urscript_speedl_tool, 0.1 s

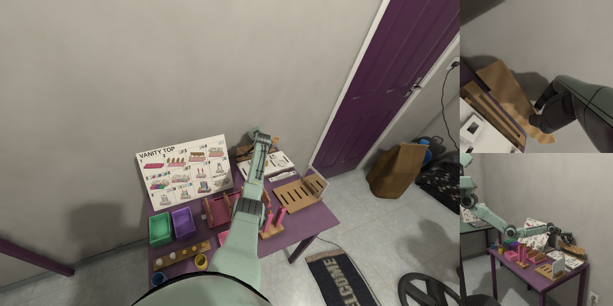R 171 669 793, 38 84 38, -35 -25 90, 0, tips 20 44 148, 22 66 150, 8 54 76, -14 51 67. Base. Head -23 43. Camera 805, 0 69 73, 100 0 0

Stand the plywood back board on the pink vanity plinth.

speedl(in_tool([0.015, -0.138, -0.092, 0.07, 0.01, 0.00]), a=5)
rq_move(255)
set_thumb([0.000, 0.000, 0.000])
set_index([0.000, 0.000, 0.000])
set_middle([0.000, 0.000, 0.000])
set_ring([0.000, 0.000, 0.000])
set_base([0.000, 0.000, 0.00])
set_head([0.00, 0.00])
